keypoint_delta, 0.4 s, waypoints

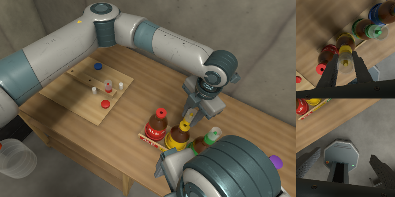R 100 461 41, 0 100 0, 37 0 -93, 128. L 207 604 324, 0 100 0, 51 0 -86, 34. Base. Camera 848, 9 83 55, 99 -10 0

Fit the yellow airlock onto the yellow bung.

R500500500 L500508500482501530517501471 B500500500
